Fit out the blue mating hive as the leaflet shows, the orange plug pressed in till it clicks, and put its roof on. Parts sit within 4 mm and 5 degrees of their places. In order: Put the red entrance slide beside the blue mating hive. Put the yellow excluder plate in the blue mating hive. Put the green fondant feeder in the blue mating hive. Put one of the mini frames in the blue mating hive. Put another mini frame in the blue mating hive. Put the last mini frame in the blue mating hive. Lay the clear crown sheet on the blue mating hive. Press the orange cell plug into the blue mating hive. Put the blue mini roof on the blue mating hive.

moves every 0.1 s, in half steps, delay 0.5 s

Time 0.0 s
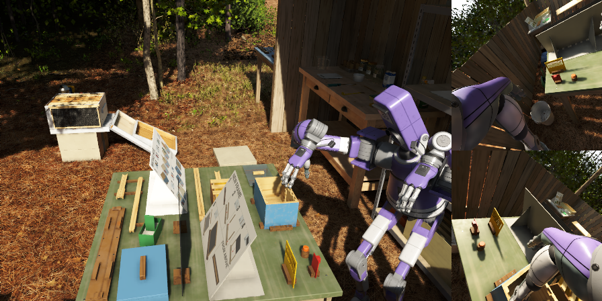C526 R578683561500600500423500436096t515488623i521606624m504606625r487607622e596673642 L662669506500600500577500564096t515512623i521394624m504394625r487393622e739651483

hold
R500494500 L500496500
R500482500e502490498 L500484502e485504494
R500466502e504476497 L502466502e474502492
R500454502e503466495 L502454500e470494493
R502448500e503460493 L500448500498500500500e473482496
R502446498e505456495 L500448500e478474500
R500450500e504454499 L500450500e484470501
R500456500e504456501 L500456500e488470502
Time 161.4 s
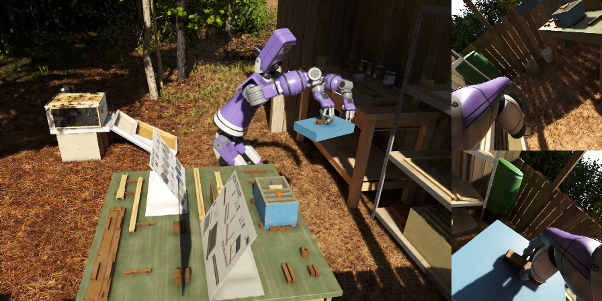C526 R625653654500600500542500409014t514533624i524562625m505562625r490543556e542628676 L701699769500600500494500600032t515477624i524430626m506430626r490460566e667657851

B575523410
B576523410
B576524409
B576523409
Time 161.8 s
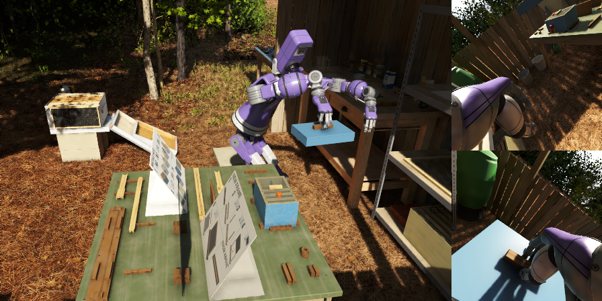C526 R617653635500600500518500402014t514533624i524562625m505562625r490543556e542628677 L718699729500600500518500598032t515477624i524430626m506430626r490460566e707657816

B573523412
B572522414
B572522414
B570522417
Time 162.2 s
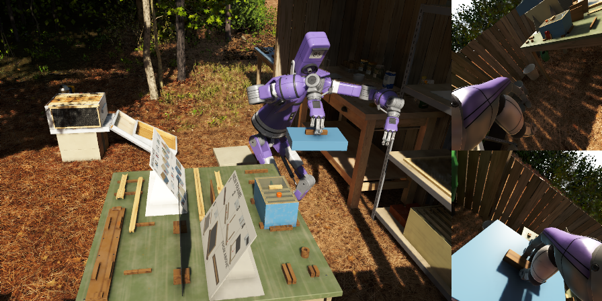C526 R604653619500600500492500400014t514533624i524562625m505562625r490543556e543628678 L726698683500600500543500590032t515477624i524430626m506430626r490460566e737657770

B567522419
B564521422
B562520425
B559519430
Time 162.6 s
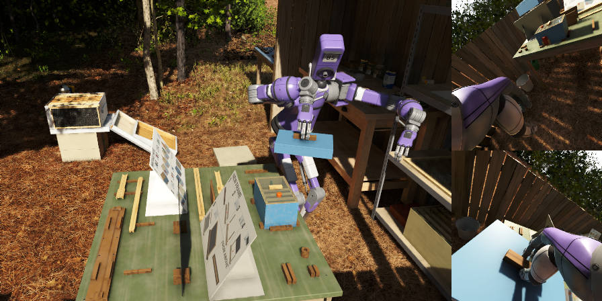C526 R588653606500600500468500405014t514533624i524562625m505562625r490543556e543628679 L722699637500600500564500576032t515477624i524430626m506430626r490460566e754657720

B556518433
B552517438
B548516443
B543515448
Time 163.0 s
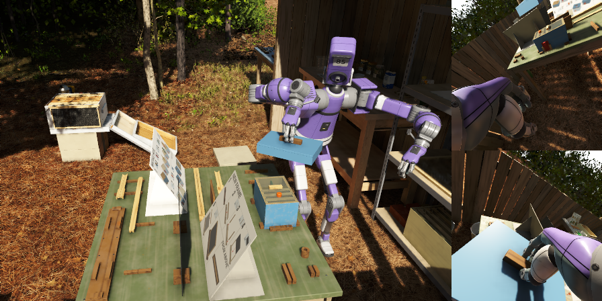C526 R571653598500600500447500415014t514533624i524562625m505562625r490543556e544628680 L708699598500600500580500560032t515477624i524430626m506430626r490460566e759657673

B538514453
B534512459
B529511464
B525509469
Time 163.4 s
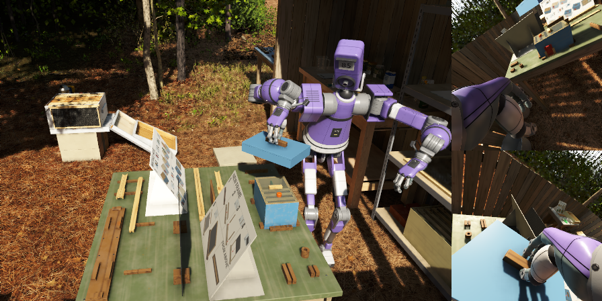C526 R555653595500600500432500427014t514533624i524562625m505562625r490543556e545628680 L691699569500600500590500544032t515477624i524430626m506430626r490460566e754657634

B520508475
B516506482
B511504487
B505502493
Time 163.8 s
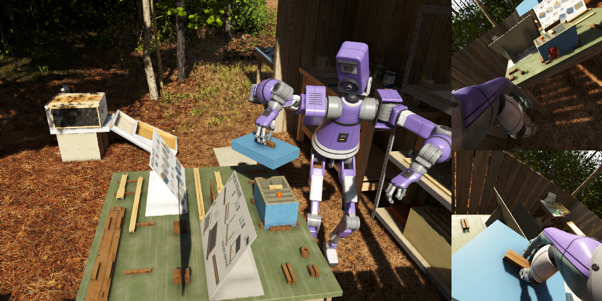C526 R545653594500600500423500436014t514533624i524562625m505562625r490543556e545628680 L676699551500600500595500532032t515477624i524430626m506430626r490460566e747657608

hold
hold
hold
hold
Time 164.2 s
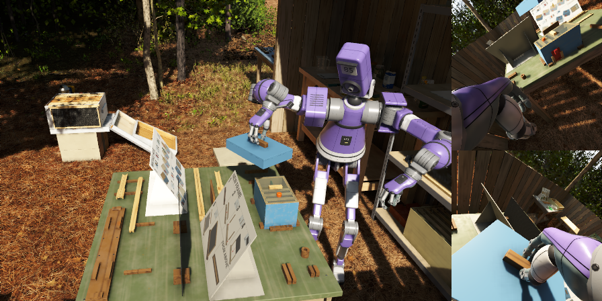C526 R539653595500600500419500442014t514533624i524562625m505562625r490543556e545628680 L667699543500600500597500525032t515477624i524430626m506430626r490460566e743657597

hold
hold
R502500502
R512514498500508500500
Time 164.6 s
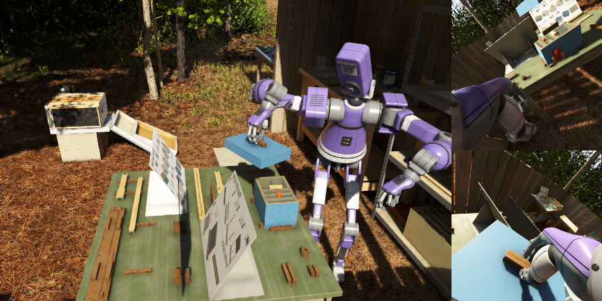C526 R538653596500600500418500442014t514533624i524562625m505562625r490543556e545628681 L666699543500600500597500524032t515477624i524430626m506430626r490460566e743657596

R525532492500516500500
R540548487500524498500
R550560486500530498500
R556570485500534498500
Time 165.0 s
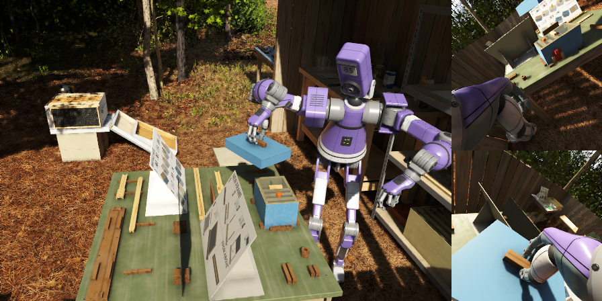C526 R539653595500600500418500442014t514533624i524562625m505562625r490543556e545628681 L666699542500600500597500524032t515477624i524430626m506430626r490460566e743657596

R558574482500536498500i498485495
R556572483498534498500
R552568485498532498500e515508445
R541560489500524498500
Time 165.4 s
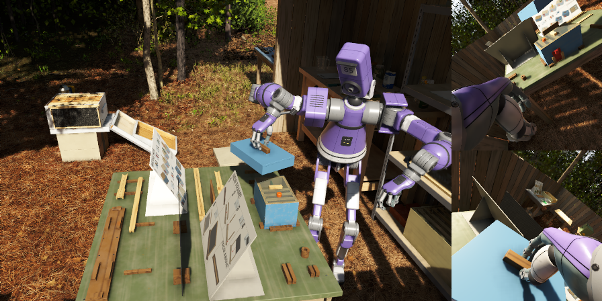C526 R546663593501600500410501456014t514533624i524562625m505562625r490543556e546628676 L666699542500600500597500524032t515477624i524430626m506430626r490460566e743657596

R527550491500518498500t503528488m501487494
R513534496
R508522499500504500500t503527489i497486495
R502510502
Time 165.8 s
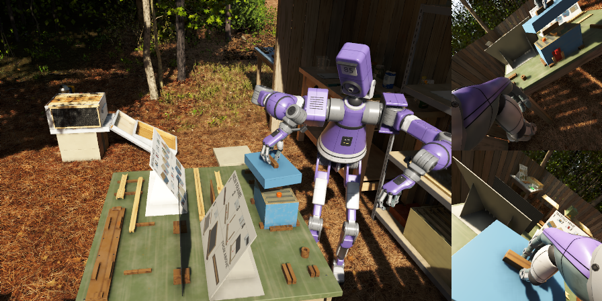C526 R557678590502600498402501479014t514533624i524562625m505562625r490543556e549627665 L666699542500600500597500524032t515477624i524430626m506430626r490460566e743657596

hold
Rt504525489i498487495m498488494
Rt504525490m498488495
hold
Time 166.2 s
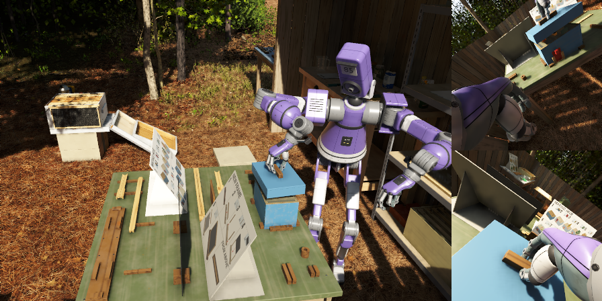C526 R561686588502600498401502487014t513533624i524561625m508563625r490543556e551629659 L666699542500600500597500524032t515477624i524430626m506430626r490460566e743657596

R500502498500504500500t504527489m499487494
R500508498500506500500
R502514498500506502500
R502514500500506502500
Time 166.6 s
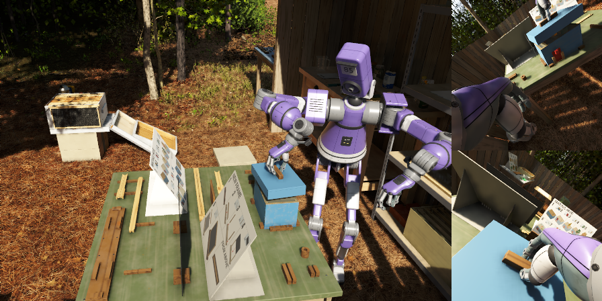C526 R561687588502600498401502487014t513533624i524562625m506563625r490543556e551629659 L666699542500600500597500524032t515477624i524430626m506430626r490460566e743657596

R502512500500506502500
R500514500502506502500
R500518498502506502500
R500524498
